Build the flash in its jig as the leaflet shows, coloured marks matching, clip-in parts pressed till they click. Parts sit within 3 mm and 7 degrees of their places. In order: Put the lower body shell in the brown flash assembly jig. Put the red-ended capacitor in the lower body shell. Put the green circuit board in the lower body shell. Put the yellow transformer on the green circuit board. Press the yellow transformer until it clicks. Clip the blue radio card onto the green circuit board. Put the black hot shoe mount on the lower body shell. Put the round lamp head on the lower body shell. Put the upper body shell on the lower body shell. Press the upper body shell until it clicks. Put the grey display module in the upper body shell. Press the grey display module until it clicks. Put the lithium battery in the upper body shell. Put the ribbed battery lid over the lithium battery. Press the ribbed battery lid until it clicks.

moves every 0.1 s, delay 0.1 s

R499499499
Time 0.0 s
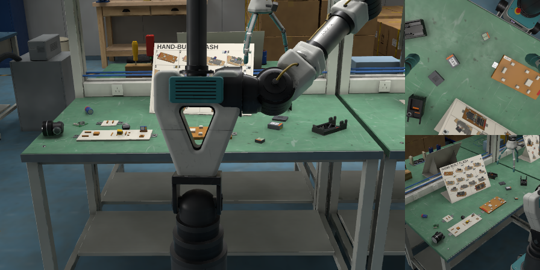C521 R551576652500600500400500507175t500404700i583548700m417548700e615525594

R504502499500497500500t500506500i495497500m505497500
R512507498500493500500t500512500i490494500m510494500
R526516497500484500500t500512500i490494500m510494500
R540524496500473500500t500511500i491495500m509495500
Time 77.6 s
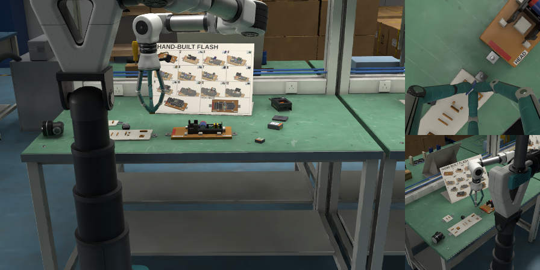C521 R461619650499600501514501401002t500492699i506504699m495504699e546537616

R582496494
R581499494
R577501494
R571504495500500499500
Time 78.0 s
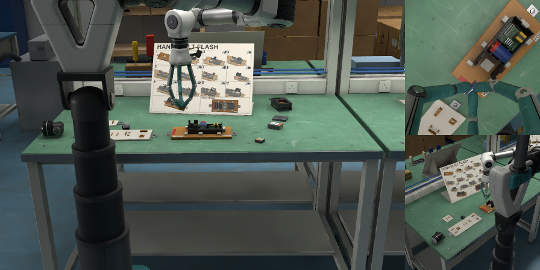C521 R492618650499600500514500401002t500492700i506504699m495504699e561529595

R560510496i492493496m508491496
R547516497
R531521497i491492496m509490496
R517521498t500511496
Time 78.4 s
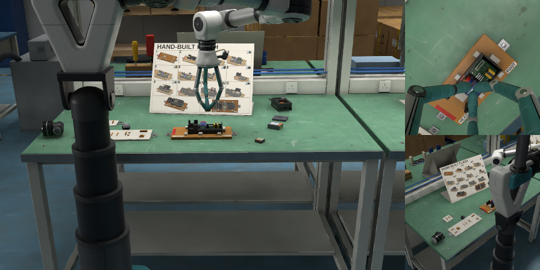C521 R509622650499600500514500401002t500492700i506504699m495504699e565525584

R507515499
Rm509490495
R499502499t500512496
hold
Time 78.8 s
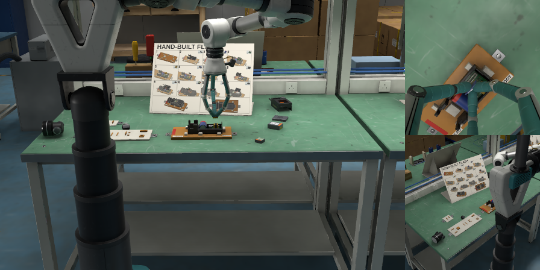C521 R512627650499600500514500401002t500492700i506504699m495503700e565526584

hold
hold
R500502498502498502500
R501506498503497504500
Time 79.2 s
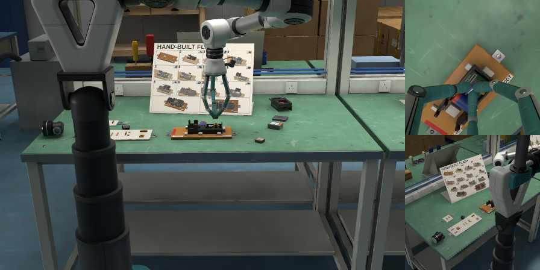C521 R512627650499600501515501401002t500492700i506504699m495503700e565526583

R502509497504497504500
R502509498503497503500
R501508499
R499506499501499501500
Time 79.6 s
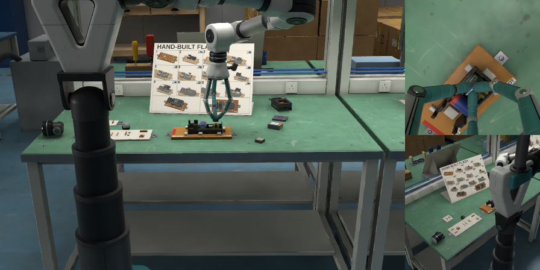C521 R513630649495600504518504402002t500492700i506504699m495503700e566526580

R498504499
hold
hold
hold
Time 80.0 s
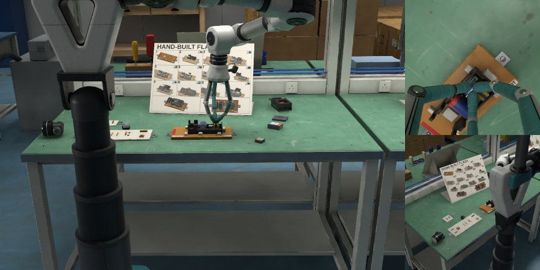C521 R512632649494600504518505402002t500492700i506504699m495503700e566526580

R500501500t500514495i491490495m510488495e500497502
R500504500500499500500t500515494i489489494m511487494
R500506500
R499506500
R498505499
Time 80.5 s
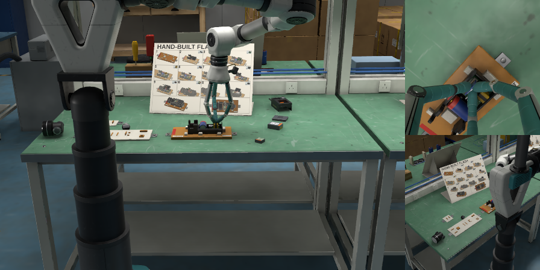C521 R513633650494600504519505402001t500492700i506503699m495503700e566526581

R499505499
R499506499
R500506499
R500506499
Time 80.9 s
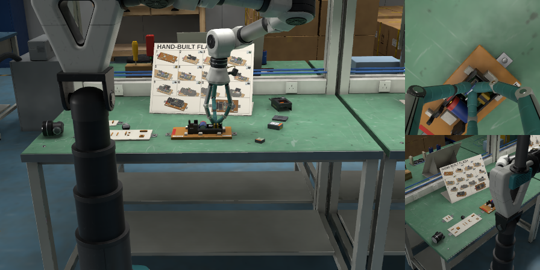C521 R512634650494600504519505402001t500492699i505503698m495503700e565526582

R500506500
hold
hold
R499501499i491490495
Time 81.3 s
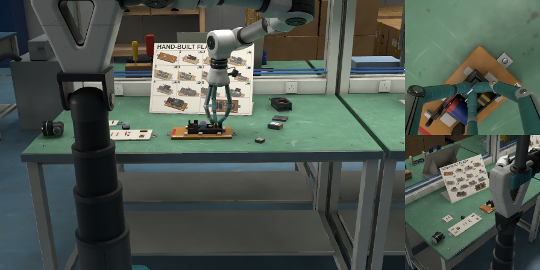C521 R512635650494600504519505402001t500492699i505503698m495503699e565527582

R499498499
hold
hold
hold
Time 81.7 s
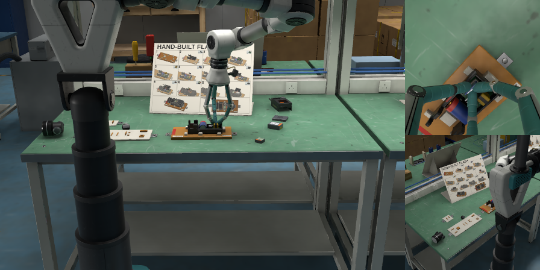C521 R512635650494600504519505402001t500492699i505503698m495503699e565526582

Rt500508497i495495498m506493497
Rt500501500i500500501m501500500
Rt500499500i501500500m499501500
Rt500499500i501500500m498501500
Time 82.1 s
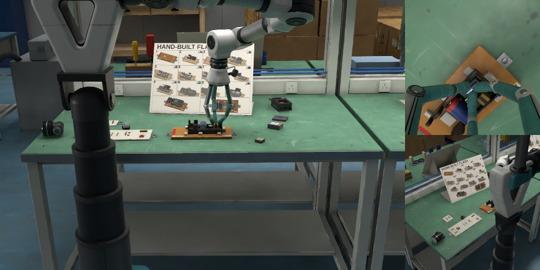C521 R512635650494600504519505402004t500490700i506504699m494503700e565526582

Rt500498499i502501499m498501500
R499499499t500498499i503501499m497502500
Rt500494500i508504500m491505500
Rt500496500m490506500
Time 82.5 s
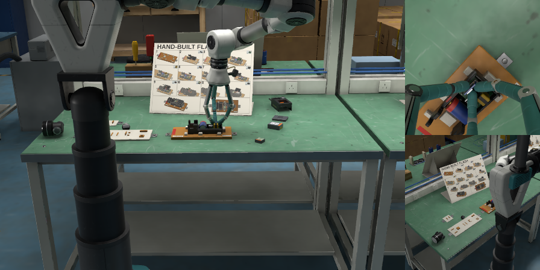C521 R512635650494600504519505402010t500486699i508505698m491505699e565526582

Ri508503502m491506501
Ri508503502m494504501
R499492499i510503503
R498481500i511504503m494503502
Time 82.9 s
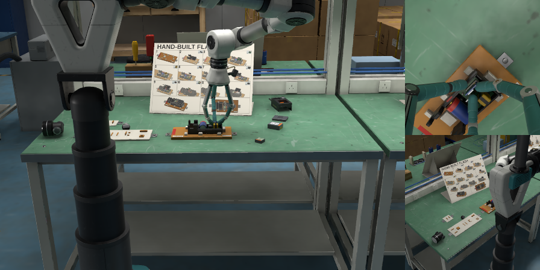C521 R512634650494600504519505402016t500484699i509507698m487508698e565526582

R488466503498500499500i512504503
R472454507496499499500i505502501m502499500
R450454512492499498500i496498500m503498500
R432465518490498497500i494498499
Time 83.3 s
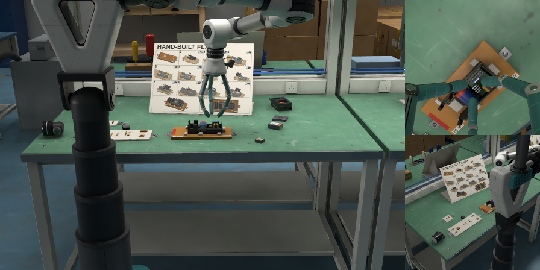C521 R506622651495600501520502402024t500484699i519510700m484509700e564525586

R419481521487497496500i495498499m502498500e464523584
R413492523485497496500e450525593
R411497523483497496500e439524592
R410499523483497496500e428523587
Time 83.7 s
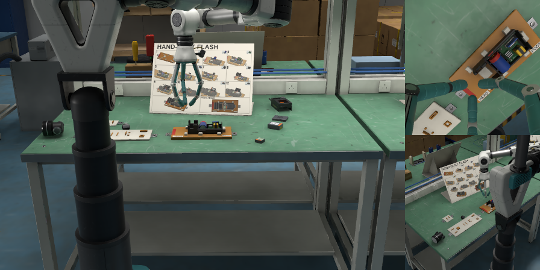C521 R479618656500599484522485404019t500484699i514508700m486508700e548533615

R411500523483497496500
R410501522484497497500
R413504521485497497500
R418510520487497498500
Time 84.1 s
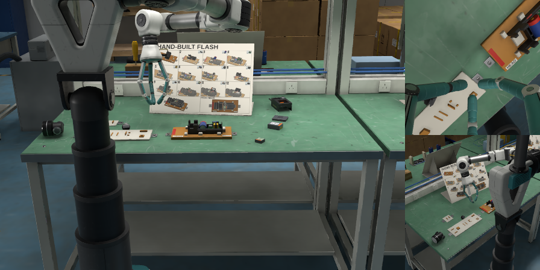C521 R449618662506594465524465409019t500484699i514508700m486508700e519540639

R431519517489498498500
R448530512492499499500
R467535507495499499500
R482534503
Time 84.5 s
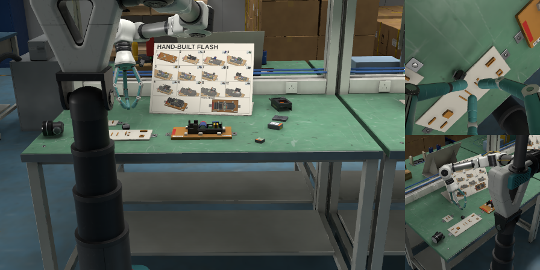C521 R430626665509589454525454415019t500484699i514508700m486508700e494546646

R492525501499499500500
R497514500500500500500
hold
hold
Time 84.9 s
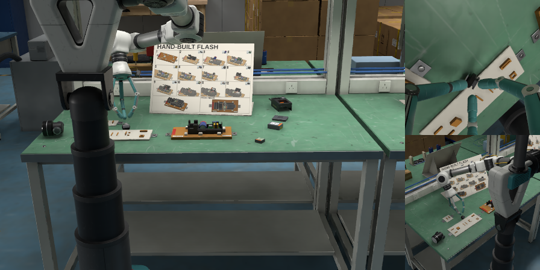C521 R428633665510588454525453416019t500484699i514508700m486508700e490549646

hold
R500504496502500500500t500497500i502501500m497502500
R500509494t500491500i507504500m493505500
R501514492503501500500m493504500
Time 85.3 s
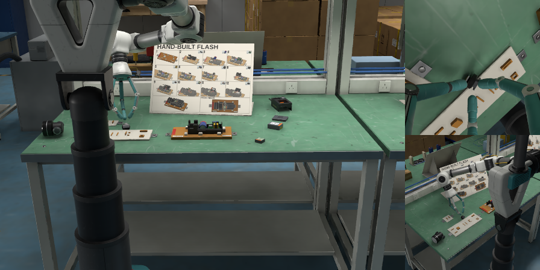C521 R428634665509589455525454415026t500480699i517510700m483510700e491549646

R501516492
R501515493
R500511493
R499506496
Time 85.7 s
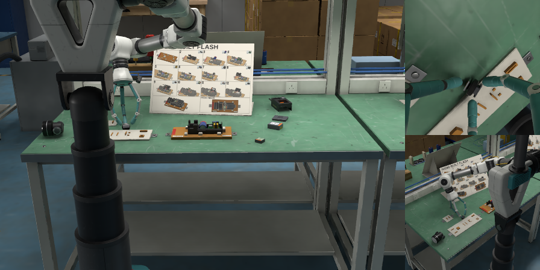C521 R429639662509589456524455414036t500475699i521512700m479512700e492552644

hold
hold
hold
Rt500502501i497499500m503498500
Rt500507501i492496500m508496500
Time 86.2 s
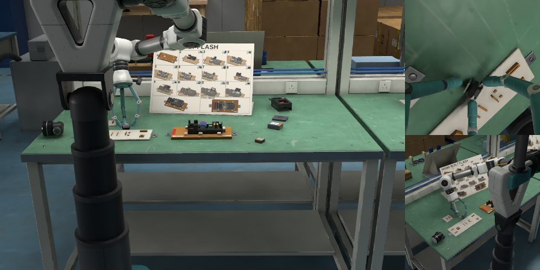C521 R429640662509589456524455414033t500477700i520512700m481511700e492552644

Rt500503500i499499500m502499500
Rt500505498i493496498m507496498
Rt500507497i489494496m511494496
Rm511494496
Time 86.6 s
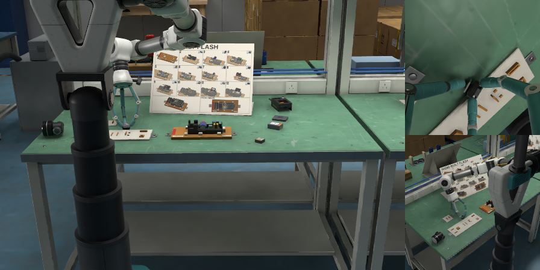C521 R429640662509589456525455414023t500483698i516508699m483508699e492552644

Rt500505499m511495497
Ri490496497
R499497499i489496497m511496497
R499487499
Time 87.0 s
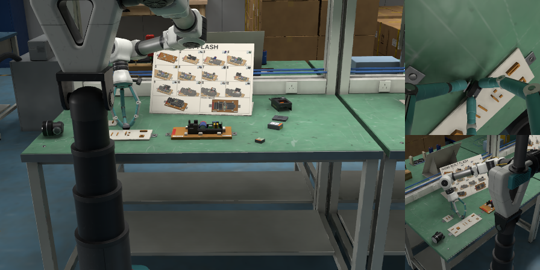C521 R429640662509589456525455414022t500484698i516508699m484507699e493552644

R501474499501501499500
R509455497503508496500
R520443493506517491500
R540445488509527487500
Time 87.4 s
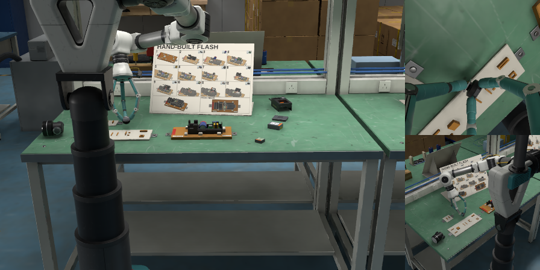C521 R431628662509591459517458411022t500484698i516508699m484507699e499547645

R557457484511534484500
R570475481513539483500
R575488479514543483500
R575495479515546484500
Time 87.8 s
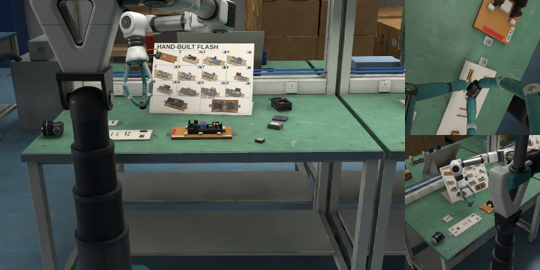C521 R452618658510595469472473408022t500484698i516508699m484507699e522539637

R574497479515547485500
R574498479516548486500i489497497m512497496
R574498479516548488500
R575499479516548490500
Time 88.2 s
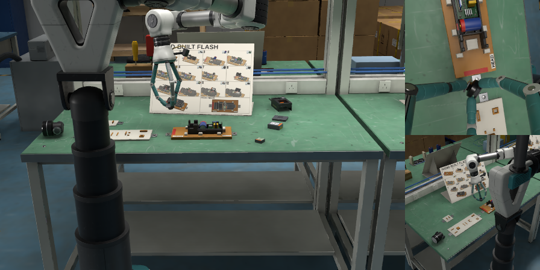C521 R481618653511598484420499440022t500484698i516508699m484508699e544535619

R575499478515546491500
R574500479514542493500t500503499
R570502480513537495500
R561506484511530496500
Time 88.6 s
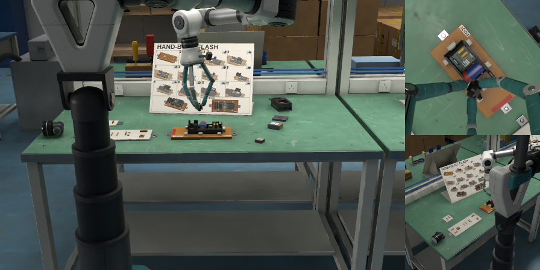C521 R503618649512599494403511479022t500484698i516508699m484508699e560529596

R551512486508523497500
R535517491505514498500
R521519494503508499500
R509514497
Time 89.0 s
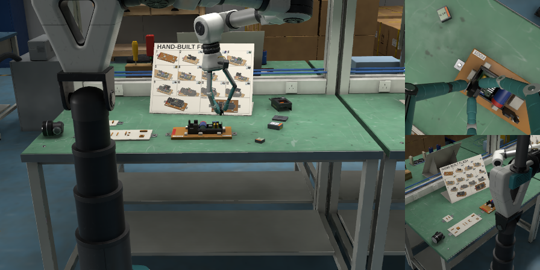C521 R518623646513599499401513501022t500484698i516508699m484508699e565525584

hold
hold
R499500499501500500500i488497496
hold
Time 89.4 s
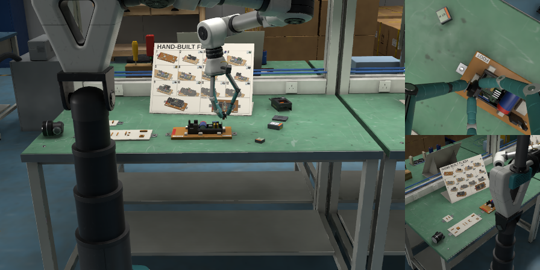C521 R519625646513599499401513502022t500484698i516508699m484508699e565526583

hold
hold
R499503499499500501500
R500507499499499502500
R500511499498499503500
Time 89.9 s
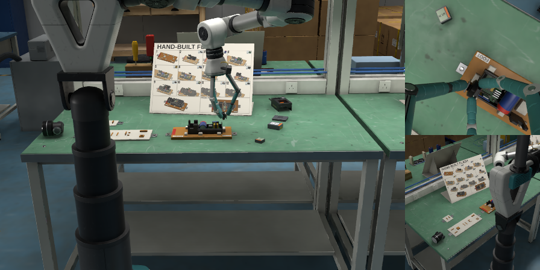C521 R519627646512599499401512502022t500484698i516508699m484508699e565526583

R500512499
R499511499m512497496
R499509500500500501500
R499507499
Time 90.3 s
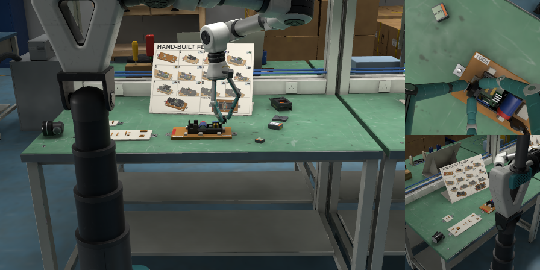C521 R519630646510599498401510501022t500484698i516508699m484508699e565527584

R499505499i488498497e500498501
hold
hold
hold
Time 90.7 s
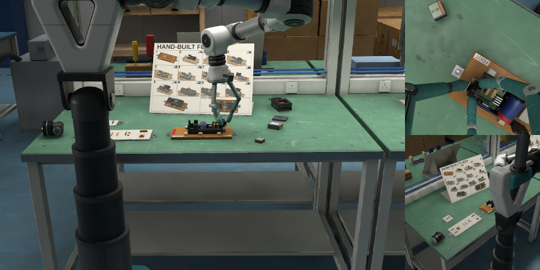C521 R519632646510599498400510501022t500484698i516509699m484508699e565527584

Rm512498497
hold
Ri488497496
Rt500501500i494498499m506499499
Rt500499500i500500501m500499500
Ri501501500m499500500
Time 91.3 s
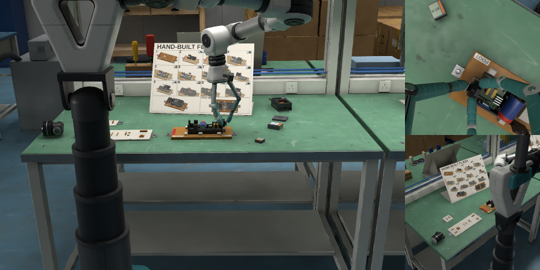C521 R519632646510600498400510501023t500484698i517509700m483508699e565527584

Rt500498500i501501500m498501500
Rt500498500i502501499m498502500
Rt500497500i502501500m498502500
Rt500497500i503502500m496503500
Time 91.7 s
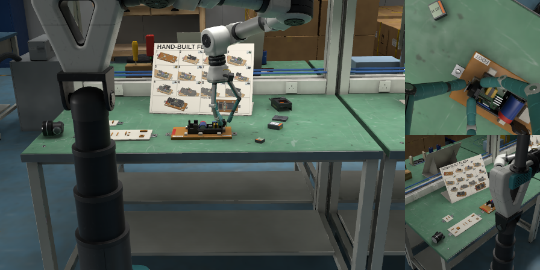C521 R519632646510599498400510501028t500481698i519510699m482509699e565527584

Rm496503500
Rm496503500
hold
R498493499
R497483499m500500501
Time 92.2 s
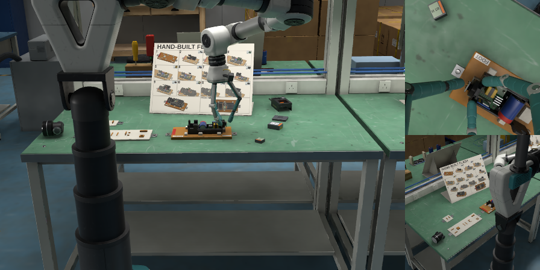C521 R519632646510599498400510501035t500479698i521512700m477512699e565527584

R489468500500496500500t500499500m501499500
R475454501499489500500t500498501m502500500
R456454503498480501500t500497501m501500500
R437465504497471501500
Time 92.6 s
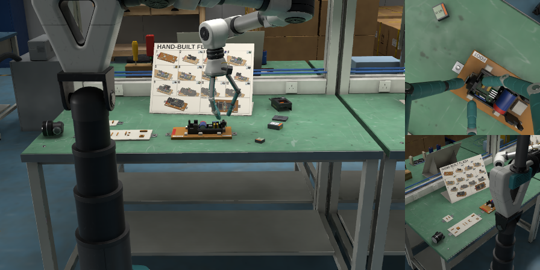C521 R513620646510600498401509491035t500477699i521512700m478512699e565525585

R426480505497464502500
R420492505496458502500t500499500e477517556
R421497505496455502500i501501500e472517558
R422500505496452502500e467516559
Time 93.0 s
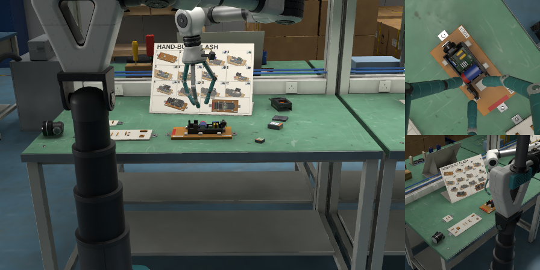C521 R491616647508600498411507455036t500476699i521512700m478512699e557530603

R423500505497451502500e463515557
R424501504497449503500e459513555
R426500504497448503500
R427501504497447503500
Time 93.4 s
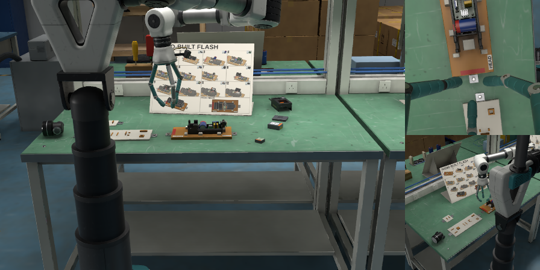C521 R466616648507600499450503414037t500475699i522513700m478512699e542535623

R428500504497447503500
R428500504497447503500
R428500504498447503500
R428501504498447503500
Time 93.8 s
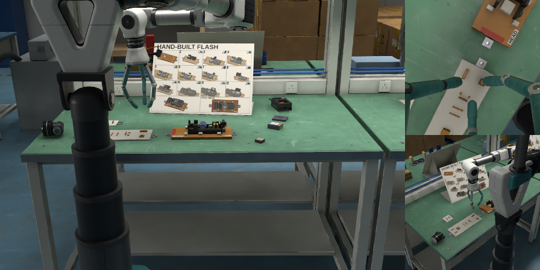C521 R442616648505600498508498400037t500475699i522513700m478512699e523538638

R427501504499447503500
R427500504499447502500
R426500504499448502500
R425500504499449502500
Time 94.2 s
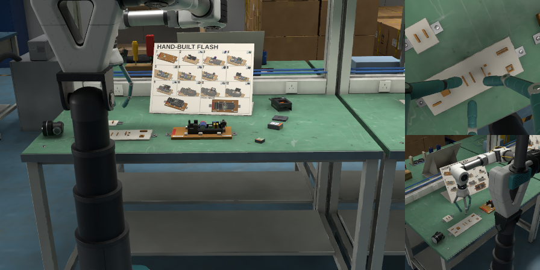C521 R418617649504600499564497423037t500475699i522513700m478512699e500538648

R423501505500451503500
R422501505500452503500
R422501504500456503500
R425502504500461502500
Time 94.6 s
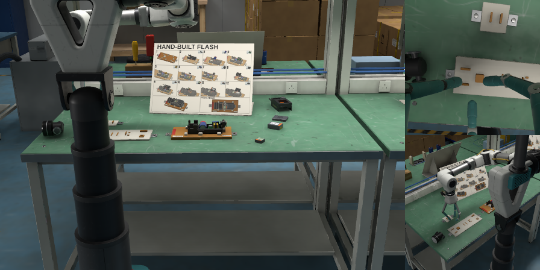C521 R392618650502600499595498470037t500475699i522513700m478512699e476537652

R432506503501468502500
R442510503501474502500
R456515502501482501500
R471519501501489501500
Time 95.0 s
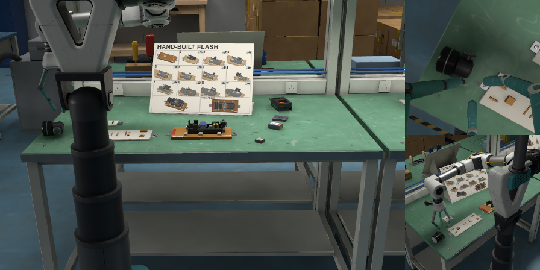C521 R370620650501600499600499506037t500475699i522513700m478512699e457537651

R484517500
R493511500501498501500
hold
hold
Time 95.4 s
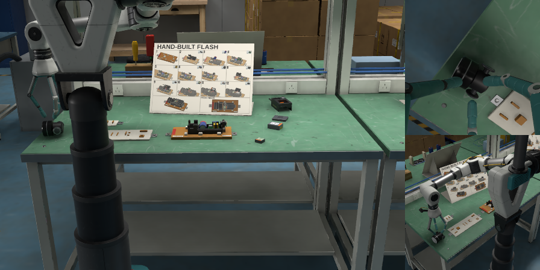C521 R364625650500600500599500513037t500475699i522513700m478512699e452539649

hold
hold
R500501499t500494500i505503500m495503500
R500502499t500488500i510506500m490506500
R500504500t500484500i513508500m486508500
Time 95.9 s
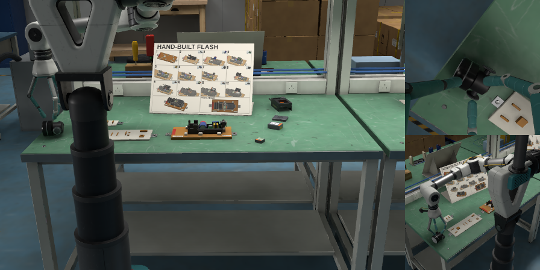C521 R364625650500600500599500513044t500471699i525514700m476514699e453539649

R500505500t500483500i514508500m485509500
R500505500500500501500t500484500i514508500m486509500
R500506500t500490500
R500510500501500501500
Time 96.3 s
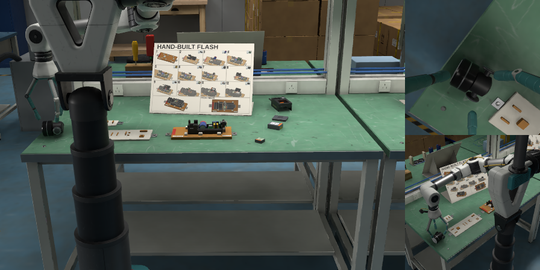C521 R365627651499600500599501513086t500450699i542524700m457525700e453540649

R500516500501500501500
R500519500501500501500
R500519500
R499515500
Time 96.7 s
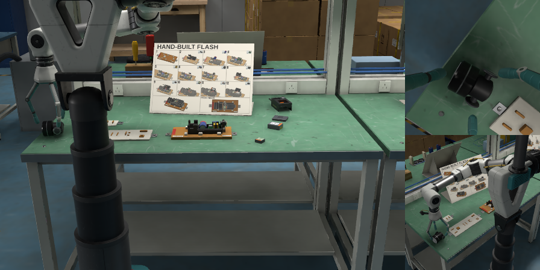C521 R365633651498600501599502513092t500448699i545526700m455526699e453543648

R499511500
R499506499
hold
hold
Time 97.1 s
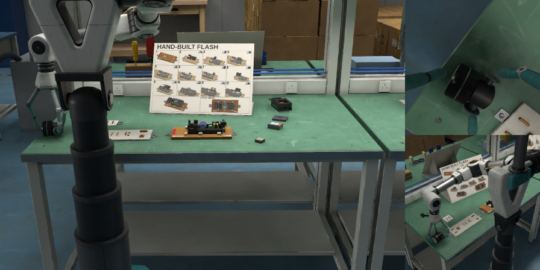C521 R365636651498600501599502513092t500448699i545526700m455526699e453545647

hold
Rt500503500i498499500m502498500
Rt500509500i493496500m507496500
Rt500512500i490494500m510494500
Rt500512500i490494500m510494500
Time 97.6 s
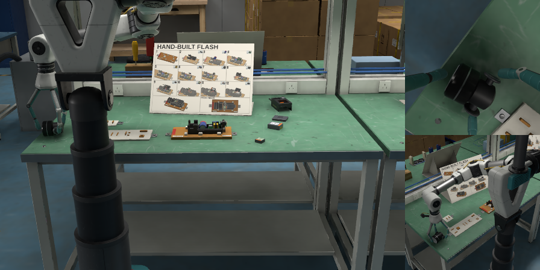C521 R365636651498600501599502513077t500456699i539523700m460523700e453545647

Rt500506500i499500500m501500500
Rt500502500i494497499m506497499
Rt500506499i488493498m512494498
Rt500509498i484491497m516491497
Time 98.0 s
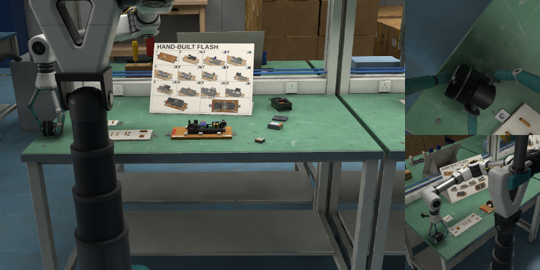C521 R365636651498600501599502513074t500459700i539522700m461522700e453545647

R500498499
R501488499i484493497
R504474499m515493498
R516457498500501500500
